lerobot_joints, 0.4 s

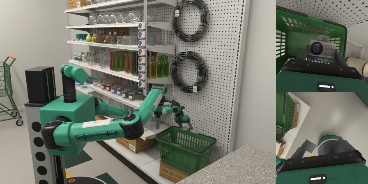R joints 100 4 -79 79 -82 104 -104, 571 87 683, 0 0 -100, 0 -100 0, 110. L joints 52 40 -27 69 38 -81 60, 781 513 472, 46 14 -87, 75 -59 30, 82. Torso joints 320. Camera 635 -1219 1228, -14 96 -26, 99 14 0
{"right_j1.pos": 100.2, "right_j2.pos": 4.1, "right_j3.pos": -78.8, "right_j4.pos": 78.5, "right_j5.pos": -82.3, "right_j6.pos": 103.6, "right_j7.pos": -103.7, "right_grip.pos": 100, "left_j1.pos": 51.9, "left_j2.pos": 40.3, "left_j3.pos": -26.9, "left_j4.pos": 69.1, "left_j5.pos": 37.8, "left_j6.pos": -81.4, "left_j7.pos": 59.9, "left_grip.pos": 75, "t1.pos": 319.6}

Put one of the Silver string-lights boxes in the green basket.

{"right_j1.pos": 100.2, "right_j2.pos": 4.1, "right_j3.pos": -78.8, "right_j4.pos": 78.6, "right_j5.pos": -82.3, "right_j6.pos": 103.6, "right_j7.pos": -103.6, "right_grip.pos": 100, "left_j1.pos": 65.0, "left_j2.pos": 32.3, "left_j3.pos": -30.6, "left_j4.pos": 43.8, "left_j5.pos": 38.0, "left_j6.pos": -86.2, "left_j7.pos": 51.9, "left_grip.pos": 66, "t1.pos": 319.6}
